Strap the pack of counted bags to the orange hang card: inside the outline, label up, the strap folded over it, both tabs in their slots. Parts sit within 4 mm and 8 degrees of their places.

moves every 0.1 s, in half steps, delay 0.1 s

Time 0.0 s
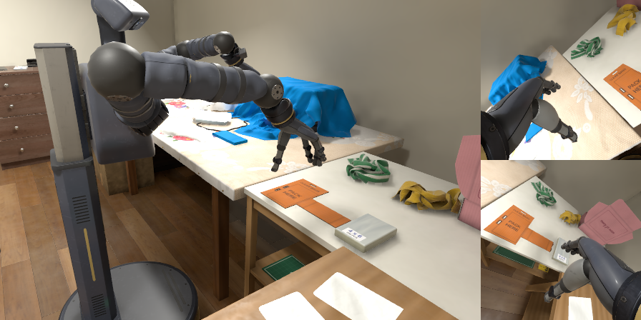C522 R535584448500600500588500547096t515488623i521606624m504606625r487607622l472604602e449521392 L511566560500600500412500453096t515512623i521394624m504394625r487393622l472396602e445531615

hold
B500500497
B501500490
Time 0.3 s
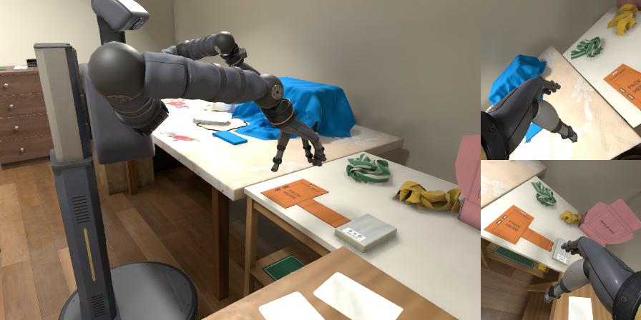C522 R535584448500600500588500547096t515488623i521606624m504606625r487607622l472604602e449521392 L511566560500600500412500453096t515512623i521394624m504394625r487393622l472396602e445531615

B503500481
L501500498 B504500471
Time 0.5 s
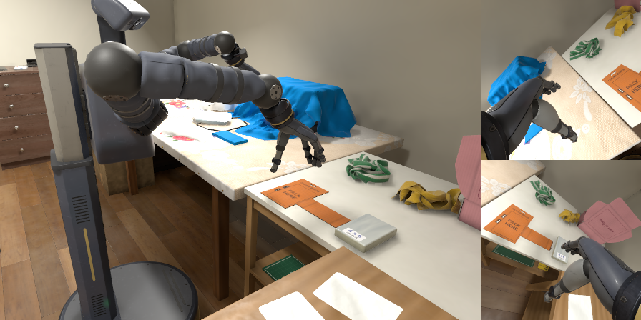C522 R534583446500600500589500546096t515488623i521606624m504606625r487607622l472604602e448521392 L512566558500600500411500454096t515512623i521394624m504394625r487393622l472396602e446531614

R501500498 B505500461
R499500497 B507500453
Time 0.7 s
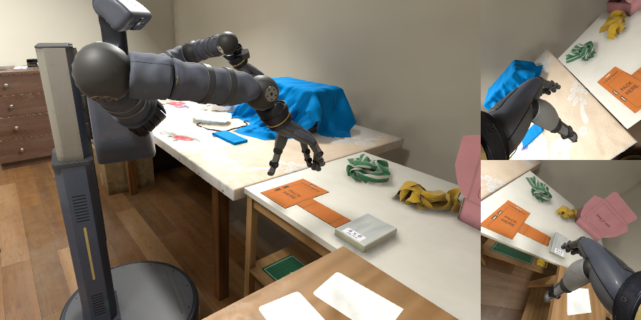C522 R532584439500600500591500541096t515488623i521606624m504606625r487607622l472604602e444521390 L515566552500600500409500459096t515512623i521394624m504394625r487393622l472396602e451531613

B508500446
L501500498 B508500439
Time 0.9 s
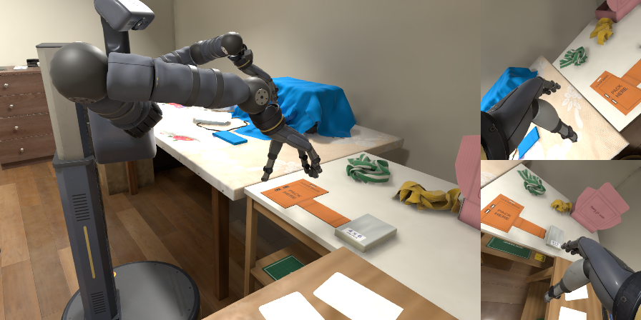C522 R528584429500600500594500534096t515488623i521606624m504606625r487607622l472604602e436521388 L520566543500600500406500466096t515512623i521394624m504394625r487393622l472396602e460531609

R498500499 B509499433
B510499428
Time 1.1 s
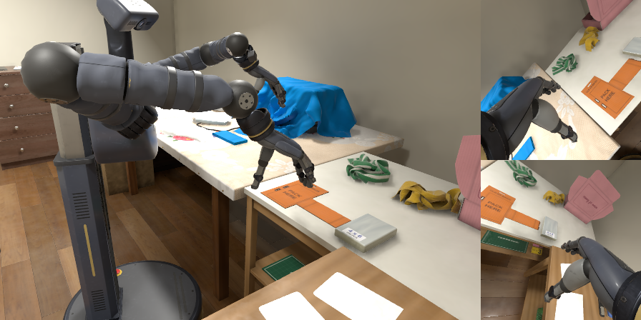C522 R521584418500600500597500525096t515488623i521606624m504606625r487607622l472604602e427521385 L524566532500600500403500475096t515512623i521394624m504394625r487393622l472396602e470531603

R499500497 B511499425
B511499423
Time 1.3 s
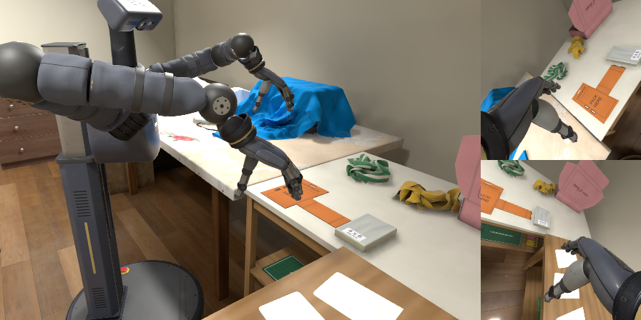C522 R512584405500600500599500514096t515488623i521606624m504606625r487607622l472604602e415521383 L528566518500600500401500486096t515512623i521394624m504394625r487393622l472396602e483531595

B511499422
B511499421
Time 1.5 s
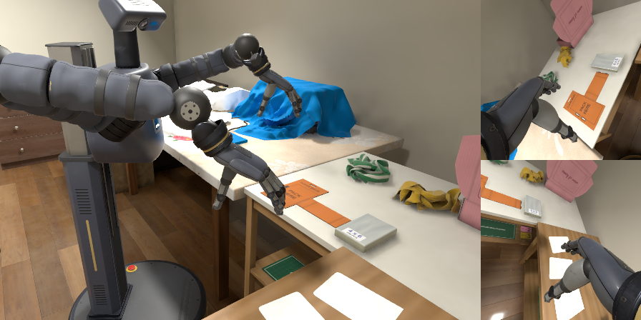C522 R501584392500600500600500502096t515488623i521606624m504606625r487607622l472604602e402521383 L531566503500600500400500498096t515512623i521394624m504394625r487393622l472396602e495531585

B511499422
B511499424
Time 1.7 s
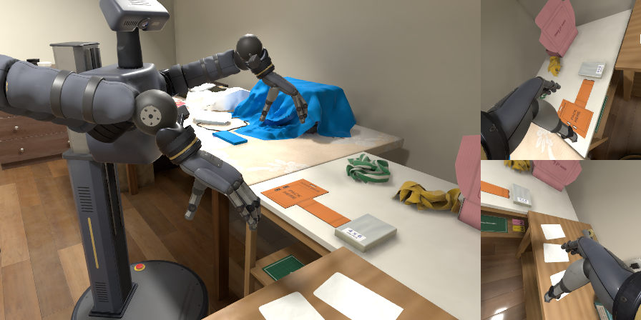C522 R488584381500600500599500489096t515488623i521606624m504606625r487607622l472604602e389521384 L531566487500600500401500511096t515512623i521394624m504394625r487393622l472396602e506531573

B510499427
B509499432
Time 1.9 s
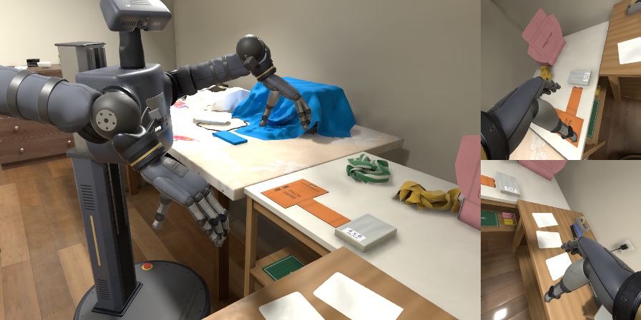C522 R475584372500600500597500478096t515488623i521606624m504606625r487607622l472604602e376521387 L530566472500600500402500522096t515512623i521394624m504394625r487393622l472396602e515531560

B509499438
B508499444
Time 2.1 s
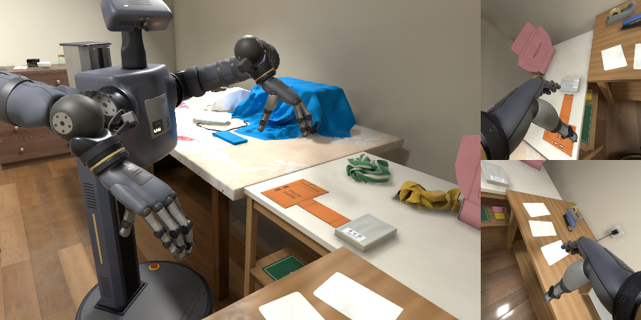C522 R462584365500600500595500468096t515488623i521606624m504606625r487607622l472604602e365521390 L528566459500600500405500532096t515512623i521394624m504394625r487393622l472396602e522530548

B507499451
R502500501 B505500460
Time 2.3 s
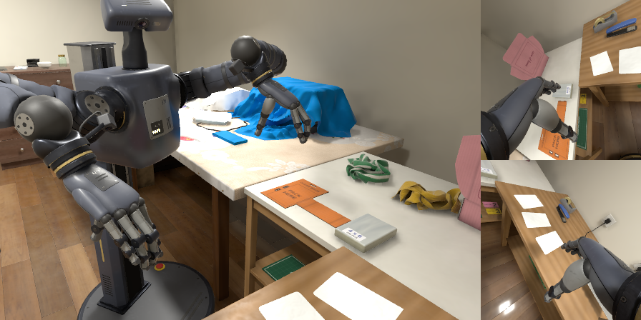C522 R452584361500600500592500460096t515488623i521606624m504606625r487607622l472604602e357521394 L525566449500600500408500540096t515512623i521394624m504394625r487393622l472396602e527530537

B504500469
R501498503 B503500477
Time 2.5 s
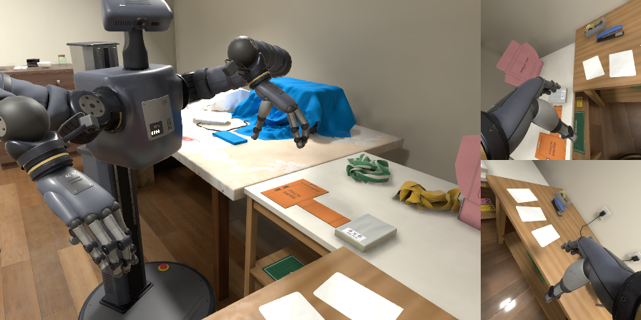C522 R444584358500600500589500455096t515488623i521606624m504606625r487607622l472604602e351521397 L522566442500600500411500545096t515512623i521394624m504394625r487393622l472396602e529530529

L501500503 B502500486
R504500502 L503500503
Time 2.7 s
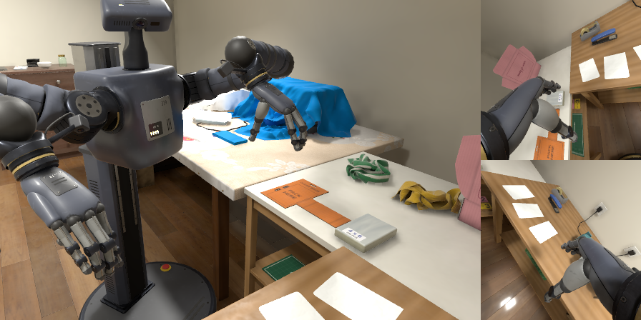C522 R440584357500600500588500452096t515488623i521606624m504606625r487607622l472604602e347521399 L520566438500600500412500548096t515512623i521394624m504394625r487393622l472396602e531530525

hold
hold
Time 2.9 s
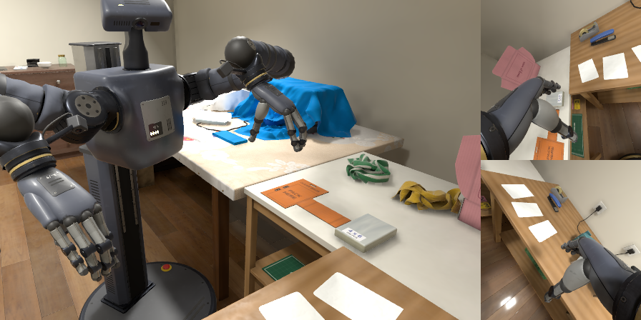C522 R440584357500600500588500452096t515488623i521606624m504606625r487607622l472604602e346521400 L521566438500600500412500548096t515512623i521394624m504394625r487393622l472396602e531531524

hold
hold
Li500499500
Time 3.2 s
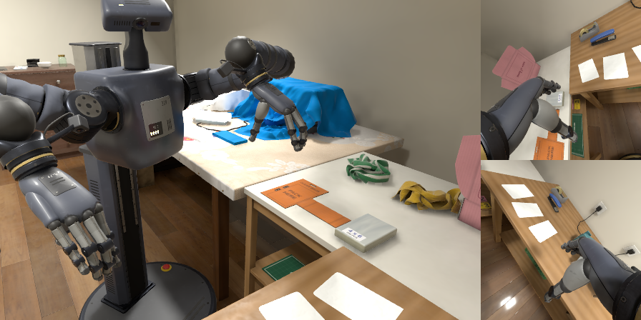C522 R440584357500600500588500452096t515488623i521606624m504606625r487607622l472604602e347521399 L521566438500600500412500548096t515512623i521394624m504394625r487393622l472396602e531531524

Lt500505498i500494497m500497498r500499500
Lt499512494i500487493m500490494r500494497l500497498
Lt499518489i500481488m500486491r500488492l500493495
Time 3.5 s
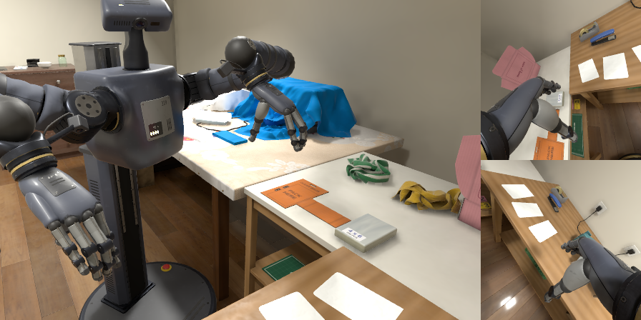C522 R440584357500600500588500452096t515488623i521606624m504606625r487607622l472604602e347521400 L521566438500600500412500548096t515513623i521394624m504393625r487393622l472396602e531531524

Lt502520485i500481486m500480486r500480486l498485488
Lt499512490i500486488m500486489r500485489l498484486
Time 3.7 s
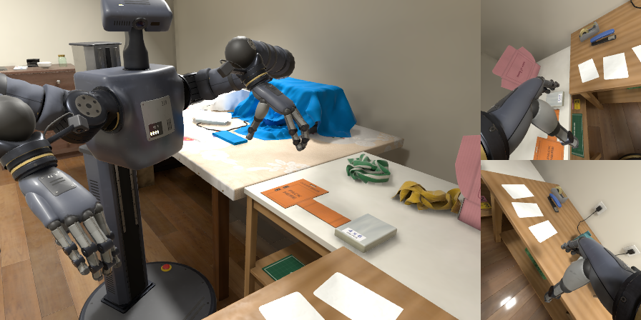C522 R440584357500600500588500452096t515488623i521606624m504606625r487607622l472604602e347521400 L521566438500600500412500548096t515523618i521384620m504385620r487387618l472393601e531531524

Lt500506493i500492492m500491492
Lr500495495
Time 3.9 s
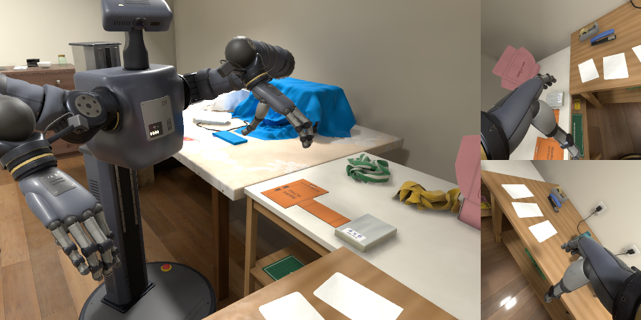C522 R440584357500600500588500452096t515488623i521606624m504606625r487607622l472604602e347521400 L521566438500600500412500548096t516535609i521374611m504373611r487374609l471382592e531531524

Lm500498499l499496495
Rt502501500i500501500
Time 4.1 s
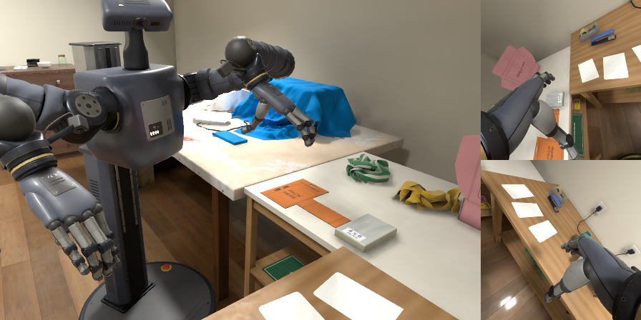C522 R440584357500600500588500452096t515488623i521606624m504606625r487607622l472604602e347521400 L521566438500600500412500548096t515536607i521370607m504370608r487372607l470378587e531531524

Rt524515503i501509496m500505499r500501500
Rt552545494i502520490m500517497r499510496l499503498
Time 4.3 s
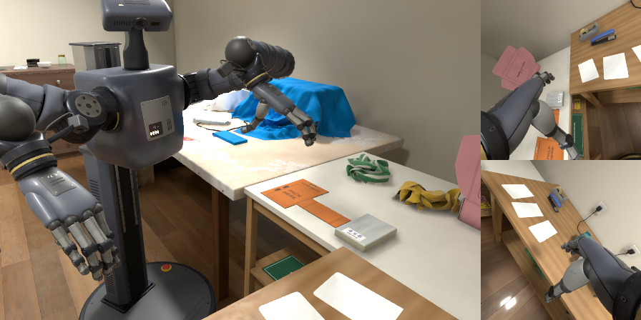C522 R440584357500600500588500452096t515488623i521606624m504606625r487607622l472604602e347521400 L521566438500600500412500548096t515536606i521370607m504369608r487370605l470376585e531531524

Rt557573475i505535476m500530490r498521491l496505496
Rt529588456i505532475m500537481r496525487l491512490
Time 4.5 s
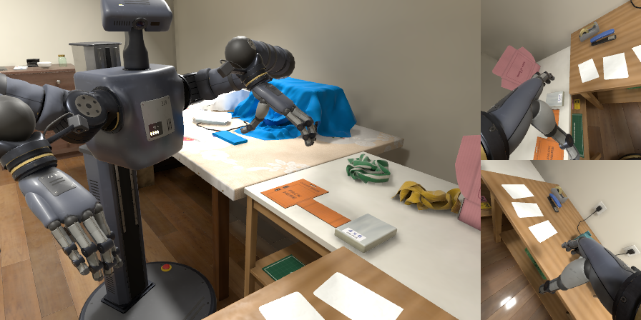C522 R440584357500600500588500452095t541503625i522613621m504613625r487609621l472605602e347521400 L521566438500600500412500548096t515536606i521370607m504369608r487369604l469376585e531531524

Rt494573458i503518483m501528481r496525482l489518483
Rt480544473m501514488r497516486
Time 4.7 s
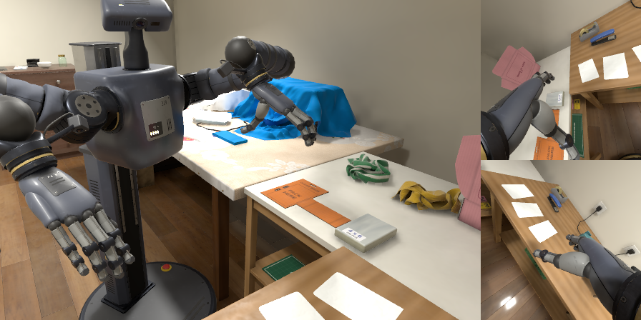C522 R440584357500600500588500452065t579558602i525638604m504637616r485627613l468608600e347521400 L521566438500600500412500548096t515536606i521370607m504369608r487369604l469376585e531531524

Rt483519489i501502497m500506494r499511489l496508491
Rt491507496l499504496
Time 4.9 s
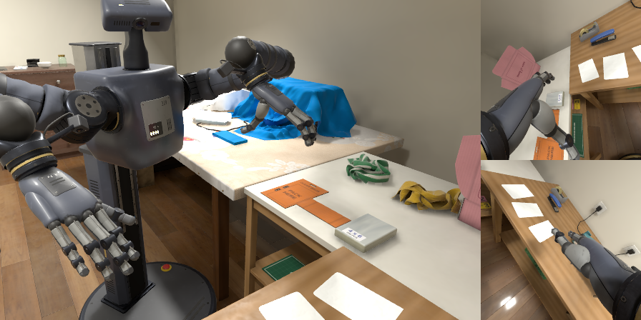C522 R440584357500600500588500452035t566596578i526641600m505650605r483640602l461620589e347521400 L521566438500600500412500548096t515536606i521370607m504369608r487369604l469376585e531531524

Rt494503499 L506502502t500496505i500506505m500506505r500506505l502506506
Ri500503496 L522512505500504500500t500488510i500512510m500513510r500512510l502511511
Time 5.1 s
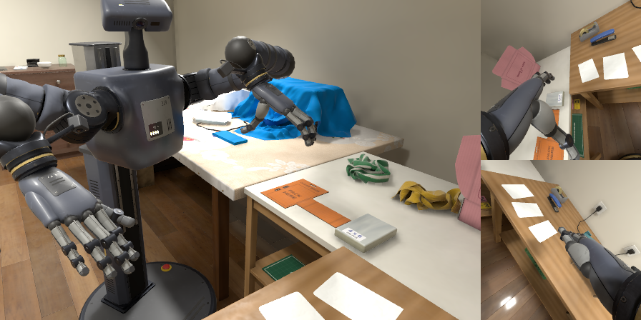C522 R440584357500600500588500452030t559602575i527641601m504653602r483644598l461621588e347521400 L521566438500600500412500548096t515536606i521370607m504369608r487369604l469376585e531531524

L544524510500508500500t500489509i500512510m500513510l502510510
L568536513500512500500t500491506i500508506m500505504
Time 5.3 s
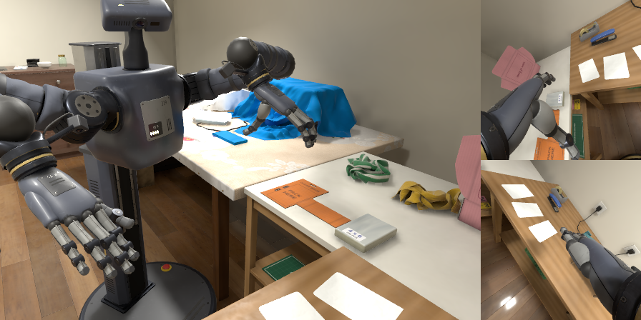C522 R440584357500600500588500452029t555603575i527641601m504653602r483645597l461623585e347521400 L523567439500600500413500549096t515532611i521375612m504375613r487375609l471383592e532532525

L588546517500514500500t500494503i500506503m500505503r500505503
L602554521500516500500t500500501m500502501
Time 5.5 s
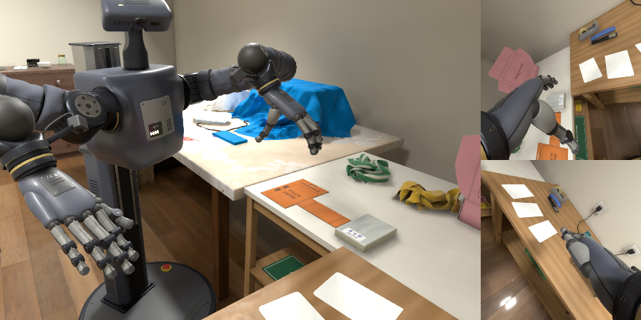C522 R440584357500600500588500452029t555603575i526641601m504653602r483645597l460623585e347521400 L530570440500600500415500553096t515525616i521382617m504382618r487381614l472388597e534535530

L608558521500518500500t500508495i500501501m500501501r500500501
L606562521498518499500t500502499i500500501m500501501r500501501e513546547
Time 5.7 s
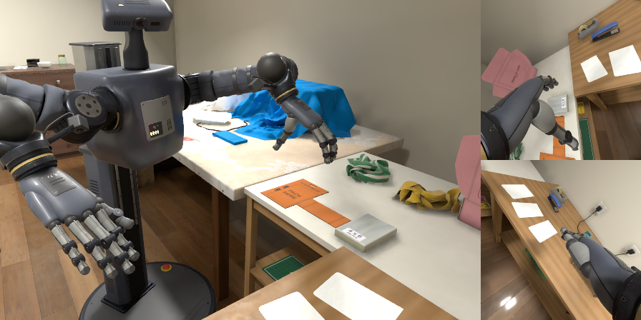C522 R440584357500600500588500452029t555603575i526641601m504653602r483645597l460623585e347521400 L541576442500600501419499558096t515522617i521385618m504384619r487383615l472387596e537541535

L602566521498518499500t500497501e509540541
L598570519498518499500t500496502
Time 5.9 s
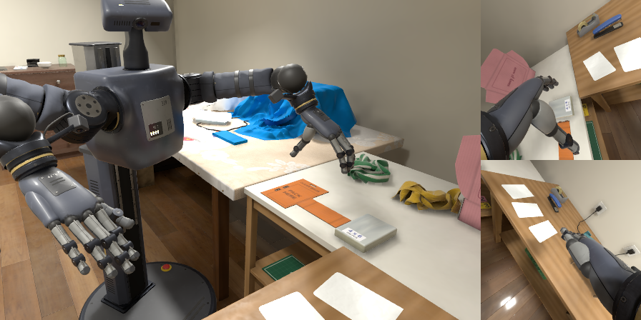C522 R440584357500600500588500452029t555603575i526641601m504653602r483645597l460623585e347521400 L553583445500600501423500564096t515528615i521384619m504383619r487383616l472387596e538546541

L594574518498518499500t500497501i500501500
L586580517500516500500t500493503i500504502m500503501
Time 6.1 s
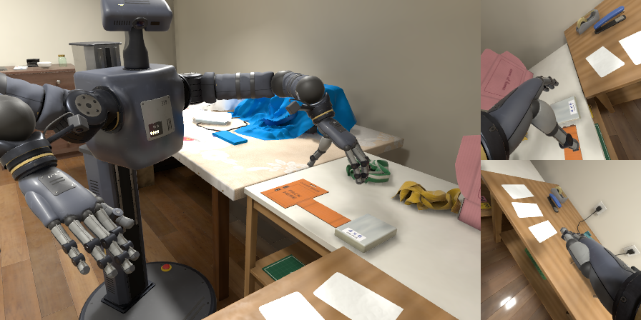C522 R440584357500600500588500452029t555603575i526641601m504653602r483645597l460623585e347521399 L564591447500600500428500569096t515523617i521385619m504384620r487384616l472387596e539551544

L581584514500516500500t500502499i500501500m500501500
L576588515498516499500t500500501i500499500m500499500
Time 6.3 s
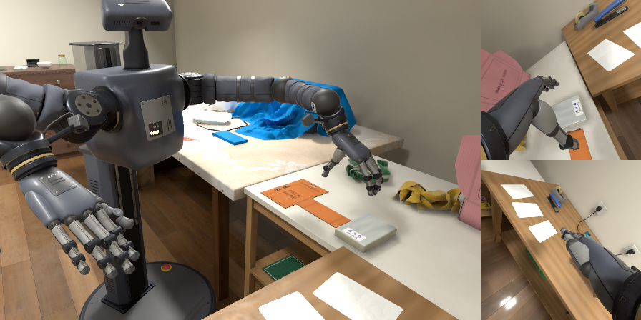C522 R440584357500600500588500452029t555603575i526641601m504653602r483645597l460623585e347521399 L574600449500600501432499574096t515521618i521386619m504385620r487384616l472387596e539556545

L568588513498514499500t501502499m500499500
L548584509498510499500m500499500e496540483
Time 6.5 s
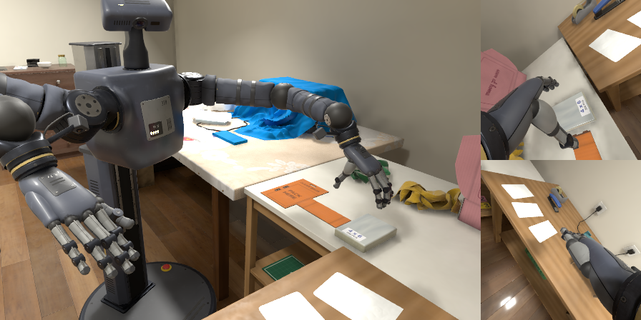C522 R440584357500600500588500452029t555603575i526641601m504653602r483645597l460623585e347521399 L582610450499600500437499578096t515522618i521386620m504386620r487384616l472387596e539562545

L529576503498506499500t500499500e495532485
L513560501t499500500
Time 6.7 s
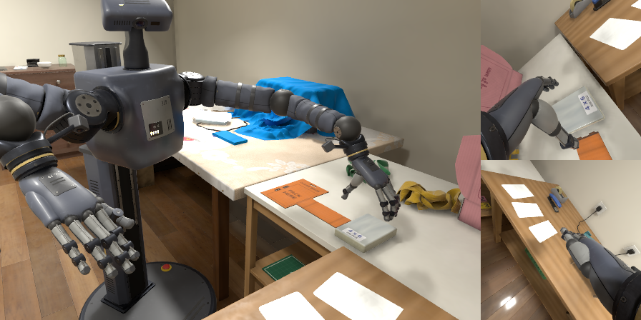C522 R440584357500600500588500452029t555603575i526641600m504653602r483645597l460623585e347521400 L588619452499600500441499580096t516521618i521385619m504385620r487384616l472387596e538566543

L502540501501500498500
L500518500
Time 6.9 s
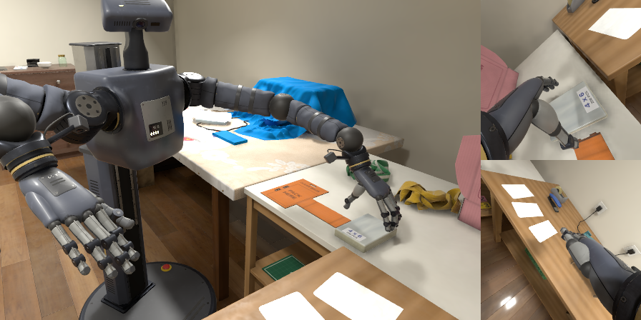C522 R440584357500600500588500452029t555603575i526641600m504653602r483645597l460623585e347521400 L590626452499600500442500581096t515521618i521385619m504385620r487384616l472387596e538570541

hold
hold
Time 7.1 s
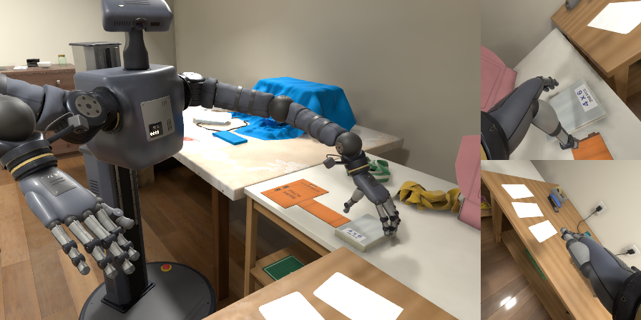C522 R440584357500600500588500452029t555603575i526641600m504653602r483645597l460623585e347521400 L590629452500600500441500581096t515521618i521385619m504385620r487384616l472387596e537571541

hold
hold
L498514499500502500500
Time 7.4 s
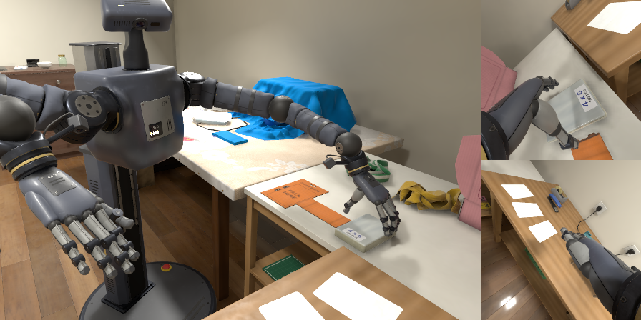C522 R440584357500600500588500452029t555603575i526641600m504653602r483645597l460623585e347521400 L590629452500600500441500581096t515521618i521385619m504385620r487384616l472387596e537571541

L497530501
L497536501500502500500
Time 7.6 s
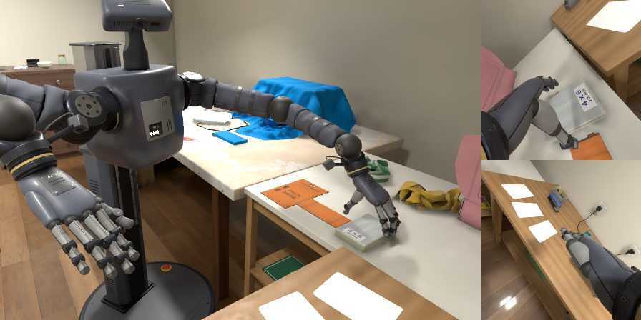C522 R440584357500600500588500452029t555603575i526641600m504653602r483645597l460623585e347521400 L590631452500600500442500582096t515521618i521385619m504385620r487384616l472387596e537571541

L500532500
L500518500
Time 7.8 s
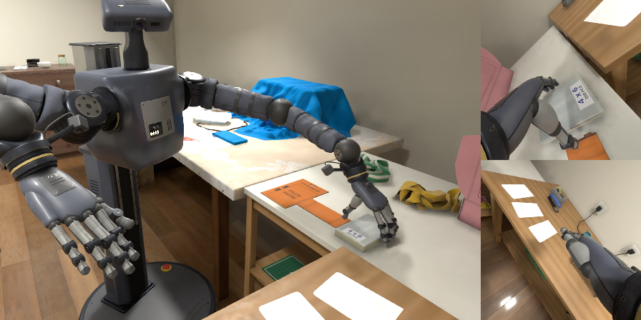C522 R440584357500600500588500452029t555603575i526641600m504653602r483645597l460623585e347521400 L589635452500600500443500582096t515521618i521385619m504385620r487384616l472387596e537573540

hold
hold
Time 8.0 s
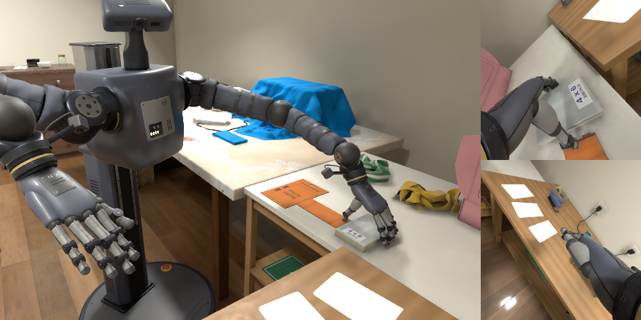C522 R440584357500600500588500452029t555603575i526641600m504653602r483645597l460623585e347521400 L590636452500600500443500582096t515521618i521385619m504385620r487384616l472387596e537575540

L500500500t500496502i500507504m500504503r500504503l500504503
Lt500489506i500514506m500512505r500512505l500510507
Li500515505m500513504r500512505
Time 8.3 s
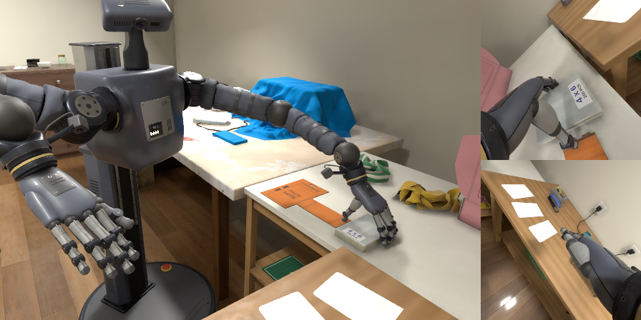C522 R440584357500600500588500452029t555603575i526641600m504653602r483645597l460623585e347521400 L590636452500600500443500582096t515520618i521386620m504385621r487385617l472388597e537575540

Lt500489504i500502501m500512502r500512502l500511506
L499502502t501500500m500511501r500511501l500509504
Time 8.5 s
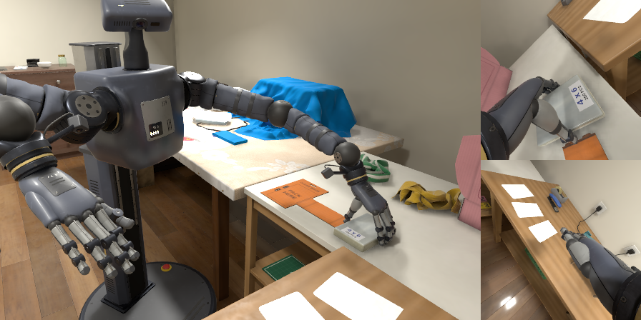C522 R440584357500600500588500452029t555603575i526641600m504653602r483645597l460623585e347521400 L590636452500600500443500582096t514515622i521395624m504395625r488394621l472395602e537575540

Lt501495502i500508503m500501501r500501500l500505503
Lt500487504i500517504m500502501r500502501
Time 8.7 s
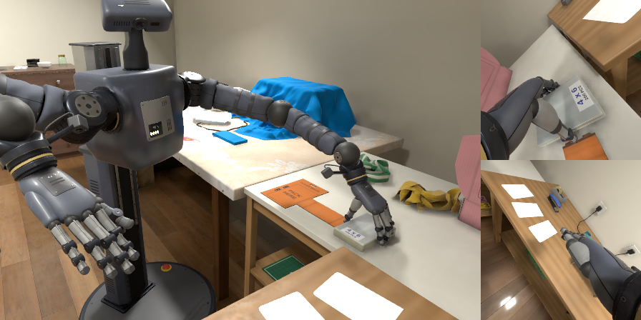C522 R440584357500600500588500452029t555603575i526641600m504653602r483645597l460623585e347521400 L589636452500600500443500582096t515514622i521392623m504398625r487398621l472402605e537575540

Lt499475505m500502500r500502500
Lt499472506m500505500r500503501
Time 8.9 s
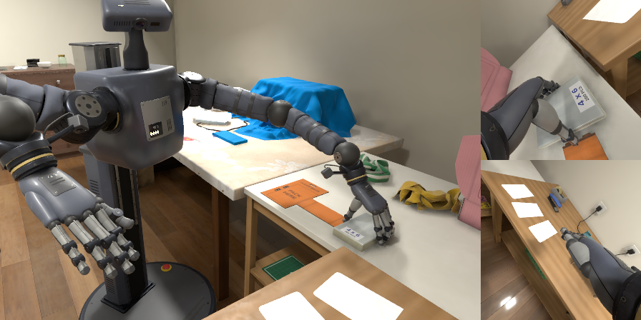C522 R440584357500600500588500452029t555603575i526641600m504653602r483645597l460623585e347521400 L590636452500600500443500582096t515517621i521396625m504399626r487399622l472403606e537575540

Lt500474505i500510502
Lt499477504r500505501
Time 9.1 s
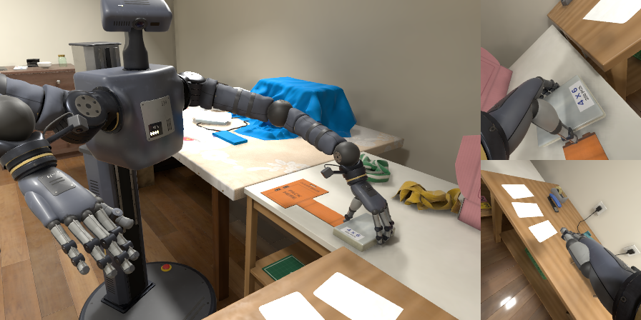C522 R440584357500600500588500452029t555603575i526641600m504653602r483645597l460623585e347521400 L589636452500600500443500582096t515514622i521397625m504398625r487398621l472403606e537575540

Lm500507500r500505501
hold
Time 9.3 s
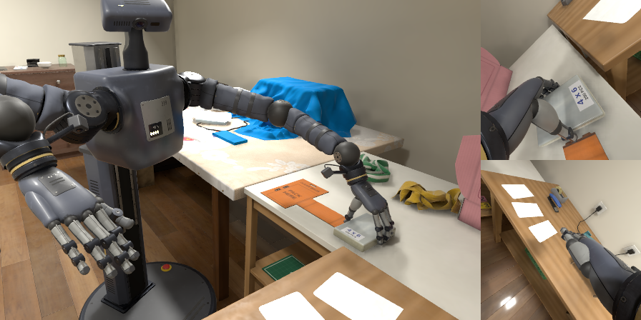C522 R440584357500600500588500452029t555603575i526641600m504653602r483645597l460623585e347521400 L590636452500600500443500582096t515512623i521397624m504398625r487398622l472403606e537575540

L500500500
L500480500
L496460505
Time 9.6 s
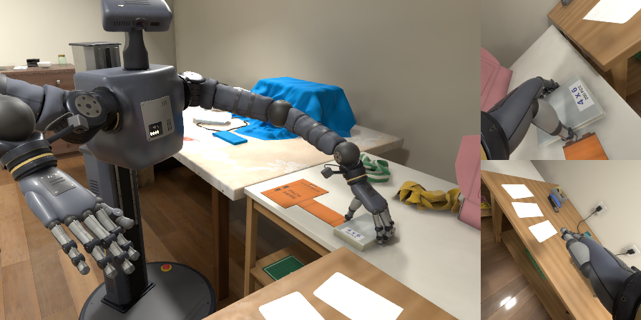C522 R440584357500600500588500452029t555603575i526641600m504653602r483645597l460623585e347521400 L589636452500600500443500582096t515512623i521397624m504398625r487398622l472403606e537575540

L479450530
L458456558e506474585
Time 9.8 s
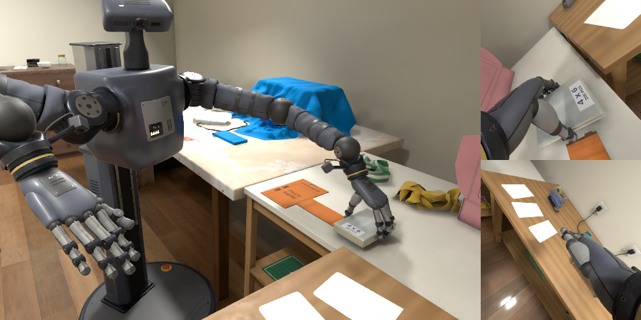C522 R440584357500600500588500452029t555603575i526641600m504653602r483645597l460623585e347521400 L589631453500600500443500582096t515512623i521397624m504398625r487398622l472403606e537573541

L443472580e499478606
L433490591499500502500t498479504m501507501r501505501e490486613
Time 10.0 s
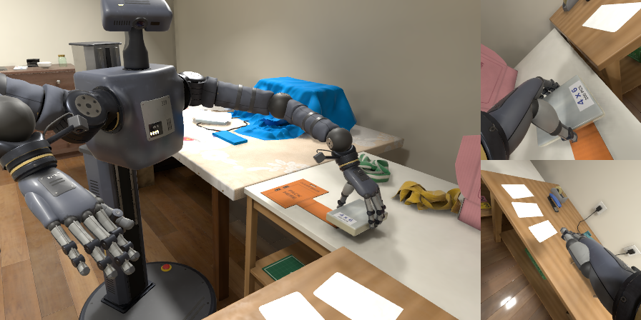C522 R440584357500600500588500452029t555603575i526641600m504653602r483645597l460623585e347521399 L583626460501600500443500582096t515512623i521397624m504398625r487398622l472403606e538570551

L432500595e480494609
L431498592e472490608
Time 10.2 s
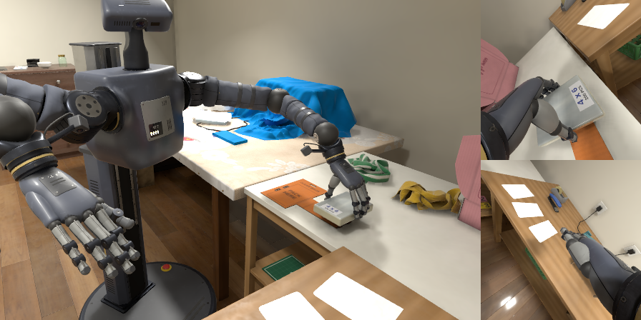C522 R440584357500600500588500452029t555603575i526641600m504653602r483645597l460623585e347521399 L576626471501600500442500582096t515512623i521397624m504398625r487398622l472403606e537569563

L428498594
L430500594
